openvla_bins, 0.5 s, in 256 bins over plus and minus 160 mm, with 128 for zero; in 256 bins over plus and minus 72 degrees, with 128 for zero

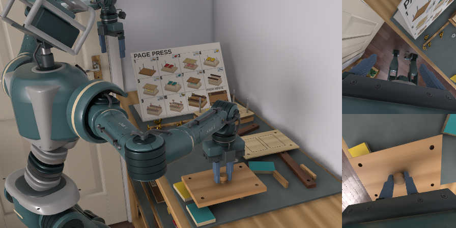R 152 184 1071, 4 90 43, 95 -16 25, 27. L -235 -250 1479, 4 90 43, 72 27 -63, 110. Base. Camera 708, -4 -90 -43

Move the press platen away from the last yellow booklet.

150 108 126 128 128 128 40 128 128 128 128 128 128 255 128 128 128
